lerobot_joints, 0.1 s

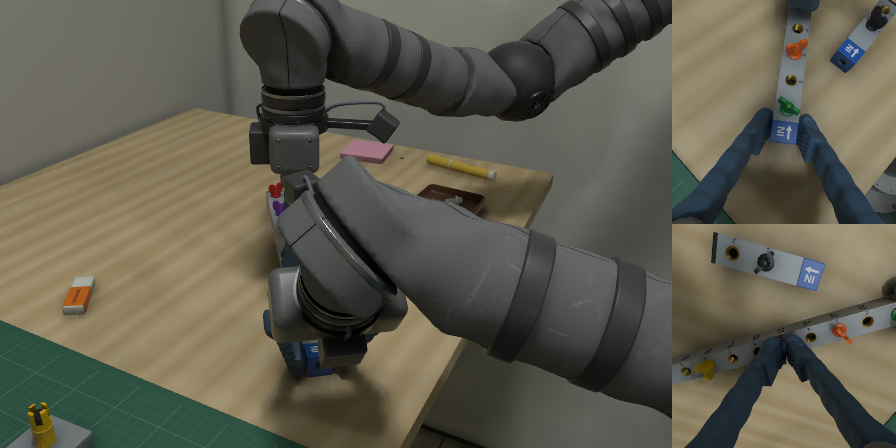R joints 50 3 -28 68 147 146 -26, 630 -117 847, 0 0 -100, 9 100 -1, 4. L joints 45 13 -35 68 95 -101 -28, 624 24 820, 2 -58 -81, -100 -4 0, 24. Camera 686 507 1207, -14 -88 -46, -99 15 1
{"right_j1.pos": 50.0, "right_j2.pos": 3.3, "right_j3.pos": -28.5, "right_j4.pos": 67.8, "right_j5.pos": 146.8, "right_j6.pos": 145.6, "right_j7.pos": -26.4, "right_grip.pos": 3, "left_j1.pos": 45.3, "left_j2.pos": 12.6, "left_j3.pos": -35.1, "left_j4.pos": 68.3, "left_j5.pos": 95.1, "left_j6.pos": -100.6, "left_j7.pos": -28.4, "left_grip.pos": 19}

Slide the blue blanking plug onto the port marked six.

{"right_j1.pos": 50.2, "right_j2.pos": 3.1, "right_j3.pos": -28.0, "right_j4.pos": 67.8, "right_j5.pos": 145.6, "right_j6.pos": 146.7, "right_j7.pos": -32.6, "right_grip.pos": 0, "left_j1.pos": 45.4, "left_j2.pos": 12.5, "left_j3.pos": -35.0, "left_j4.pos": 68.2, "left_j5.pos": 95.2, "left_j6.pos": -100.7, "left_j7.pos": -28.6, "left_grip.pos": 0}
